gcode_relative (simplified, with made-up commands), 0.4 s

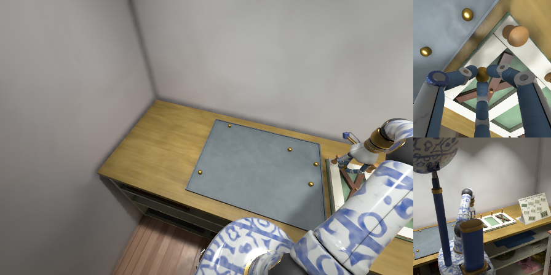R 572 -273 105, 1 4 -100, 21 -98 -4, 16, tips 0 -16 146, 14 8 146, -13 8 146. Base. Camera 12 176 775, 60 21 -78, 33 -94 0

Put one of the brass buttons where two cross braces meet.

G91 G1 X-36.9 Y-53.0 Z-14.5 A-0.1 B0.2 C22.7 S0.9
M100 (index) -1.1 0.3 -0.2
